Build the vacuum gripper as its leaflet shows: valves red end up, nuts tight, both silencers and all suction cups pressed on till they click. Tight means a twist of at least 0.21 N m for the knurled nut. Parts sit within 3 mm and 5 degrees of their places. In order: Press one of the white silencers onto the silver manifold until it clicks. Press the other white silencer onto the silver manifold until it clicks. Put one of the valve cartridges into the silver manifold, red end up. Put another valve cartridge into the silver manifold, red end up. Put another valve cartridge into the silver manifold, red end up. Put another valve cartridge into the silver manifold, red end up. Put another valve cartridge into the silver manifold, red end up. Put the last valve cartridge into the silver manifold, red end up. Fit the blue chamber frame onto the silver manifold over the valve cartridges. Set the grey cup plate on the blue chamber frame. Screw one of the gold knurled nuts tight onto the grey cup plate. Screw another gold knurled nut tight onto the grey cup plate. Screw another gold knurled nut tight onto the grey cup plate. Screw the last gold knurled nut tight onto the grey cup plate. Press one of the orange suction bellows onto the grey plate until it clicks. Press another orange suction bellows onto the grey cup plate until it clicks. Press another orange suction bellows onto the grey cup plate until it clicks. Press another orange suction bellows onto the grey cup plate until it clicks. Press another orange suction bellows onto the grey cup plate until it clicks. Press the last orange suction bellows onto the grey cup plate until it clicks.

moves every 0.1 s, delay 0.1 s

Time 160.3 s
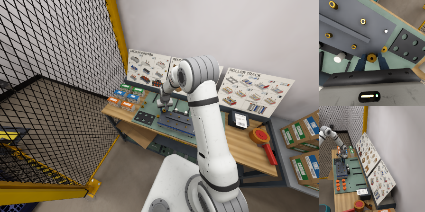C552 R511675376500600499404500472035e528547319

R500499500500441500500
R500500500500441500500
R500500500500441500500
R500500500500441500500
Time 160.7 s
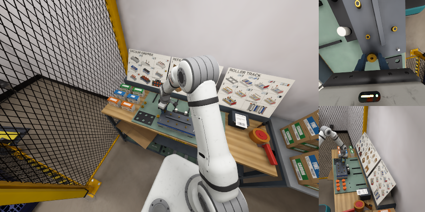C552 R511675376501600499457500410035e528547319

R500499499500440501500
R500500500500440501500
R500500500500441500500
R500500500500441500500
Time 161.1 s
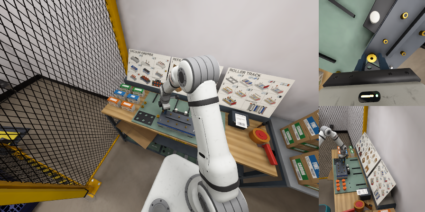C552 R511675376500600499538499408035e528547319

R500500500500441500500
R501500500501445500500
R500500500500464500500
hold
